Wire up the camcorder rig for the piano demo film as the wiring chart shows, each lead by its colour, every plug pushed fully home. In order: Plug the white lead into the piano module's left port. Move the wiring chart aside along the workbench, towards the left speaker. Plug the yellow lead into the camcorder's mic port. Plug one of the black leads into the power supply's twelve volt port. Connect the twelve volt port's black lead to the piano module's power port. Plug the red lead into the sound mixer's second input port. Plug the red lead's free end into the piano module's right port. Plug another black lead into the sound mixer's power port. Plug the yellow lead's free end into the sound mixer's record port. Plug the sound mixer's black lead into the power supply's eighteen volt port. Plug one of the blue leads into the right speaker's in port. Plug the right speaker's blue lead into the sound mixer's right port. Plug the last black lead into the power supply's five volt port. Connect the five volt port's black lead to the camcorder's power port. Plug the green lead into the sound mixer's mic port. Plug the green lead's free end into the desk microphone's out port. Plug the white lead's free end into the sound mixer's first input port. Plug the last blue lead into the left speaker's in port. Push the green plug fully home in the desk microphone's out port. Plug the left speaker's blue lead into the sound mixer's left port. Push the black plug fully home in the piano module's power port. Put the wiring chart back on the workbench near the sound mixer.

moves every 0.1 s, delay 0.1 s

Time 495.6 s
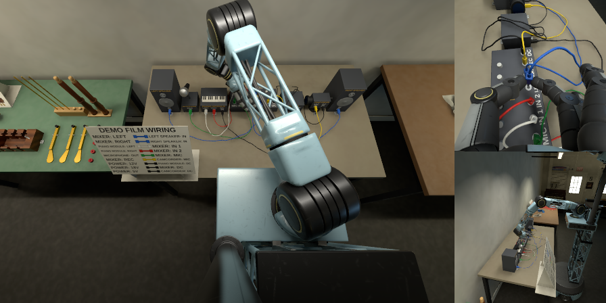C569 R536742429576564486482500402006t500481675i530595677m500511677r470594676e501602377 E500569

Rt500517493i500496502m500474487r500495502
Rt500514495i500497501m500479490r500497501
Ri500499500r500501500
Ri500501499
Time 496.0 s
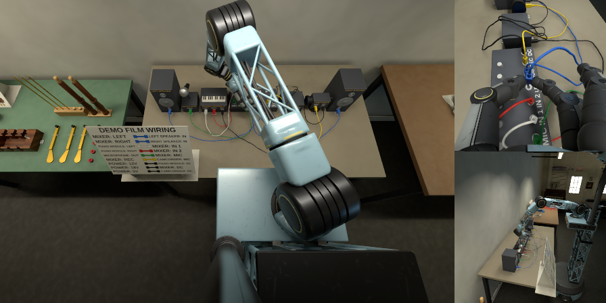C569 R535742429576564486482500402007t500480676i530591678m500511678r470590678e501602377 E500569

hold
R501503499
R501505499t500515494i500502499r500501499
R502508499
R502510500499500500500
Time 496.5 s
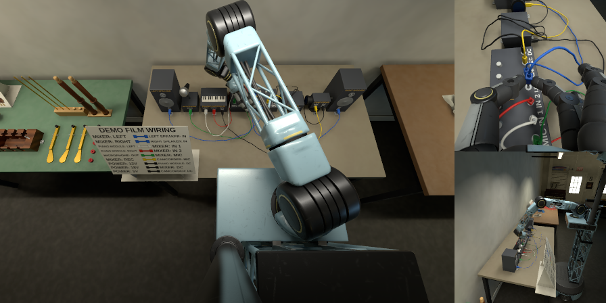C569 R536744429576564486482500402007t500480676i530593677m500511678r470593677e501603377 E500569

R502511499
R501510500499500501500
R501509500
R501508499
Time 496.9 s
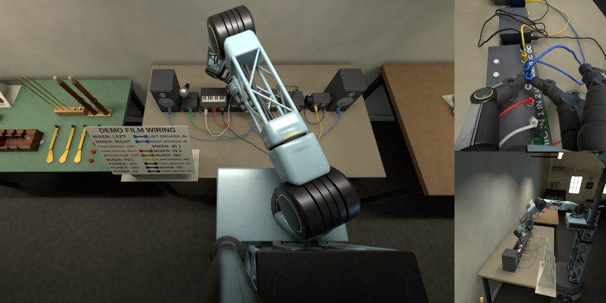C569 R536748429575564485482499402007t500480676i530594676m500511678r470594676e502608378 E500569

R500508499
R500507500
R500506500
R500504500
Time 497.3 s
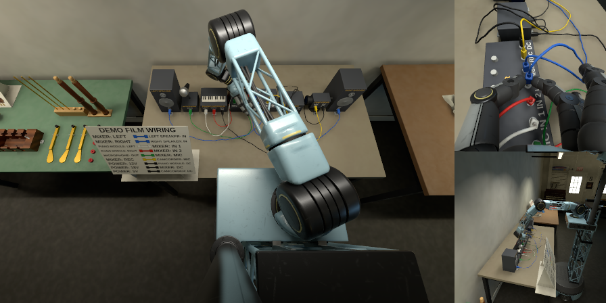C569 R537752429575564485482499402007t500480676i530594676m500511678r470594676e502610378 E500569

R500502500
hold
hold
hold
R501503500
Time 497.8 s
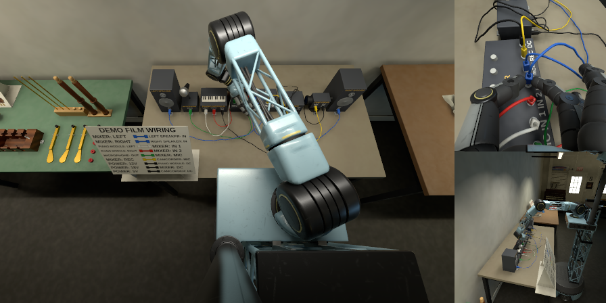C569 R536752429575564485482499402007t500480676i530594676m500511678r470594676e502611378 E500569

R501505500
R501508499t500516493m500477489
R501512499t500520492m500473486
R501513500t500522490m500468483
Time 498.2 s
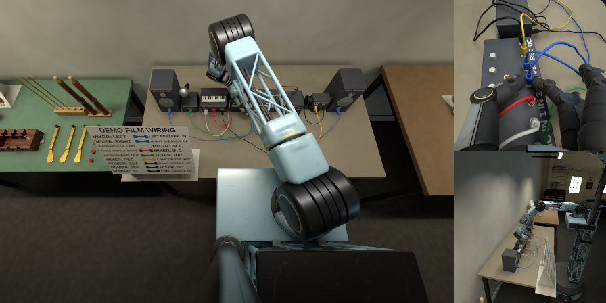C569 R537755429575564485482499402007t500480676i530594676m500511677r470594676e502612379 E500569

R501513499t500525488m500464479
R502514499t500528486m500461476
R501511499t500530484m500458472
R501507499
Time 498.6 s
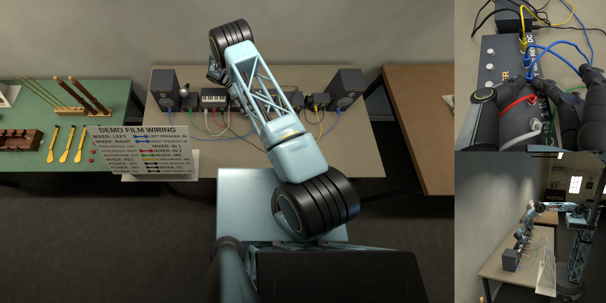C569 R536758429575564485482499402006t500481675i530594676m500511677r470594676e502617379 E500569

hold
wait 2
R501504499
R501502500t500529485i500501500m500458473r500501500
R501501500t500522490i500508496m500469482r500508496
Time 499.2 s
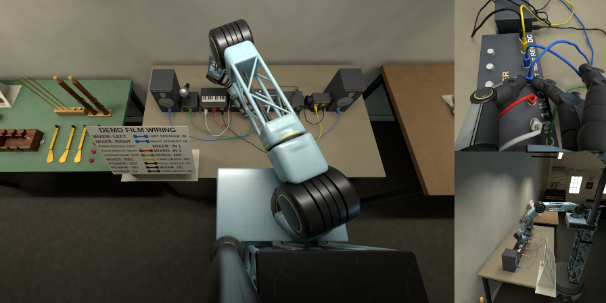C569 R536758429575564486482499402006t500482675i530594676m500511677r470594676e502616379 E500569

Rt500507497i500517491m500491495r500520489
Rt500497500i500522487m500507500r500522487
Rt500496501i500519487m500509501r500520486
Rt500496501i500514489m500510502r500513490
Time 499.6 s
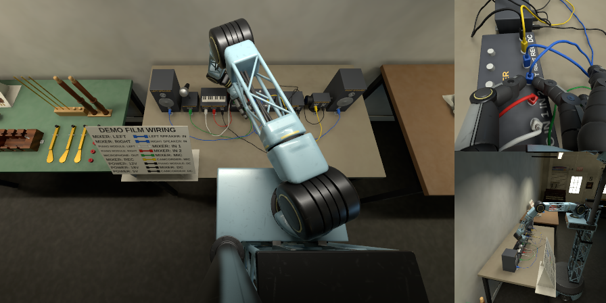C569 R536758429575564485482499402011t500480675i530614666m500515677r470615665e502616379 E500569

Rt500497501m500506501
R499496500m500501500
R497492500t500498500m500501500
R494483501t500498500
